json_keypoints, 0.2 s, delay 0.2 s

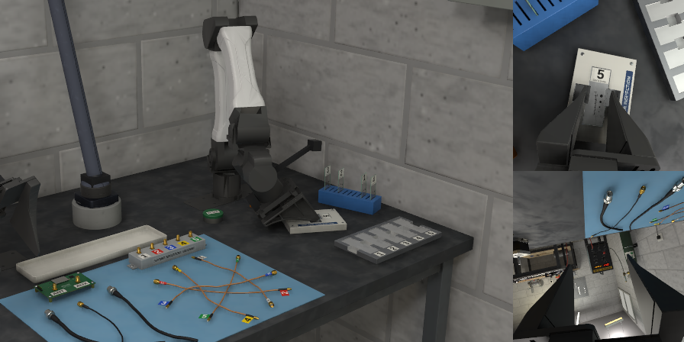R 287 -321 113, 79 22 -57, -23 97 5, 75. L 295 337 25, 28 51 -81, 87 -49 -1, 34. Camera 1445 -856 695, -70 63 -33, 66 75 2
{"right": {"points": [192.3, -347.3, 181.4, 298.5, -367.1, 110.7, 276.4, -274.8, 115.6]}, "left": {"points": [261.0, 276.0, 123.0, 318.1, 323.6, 25.1, 271.5, 350.1, 25.4]}}

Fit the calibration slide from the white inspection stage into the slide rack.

{"left": {"points": [261.4, 275.7, 122.9, 313.2, 326.4, 25.1, 277.2, 346.8, 25.3]}}
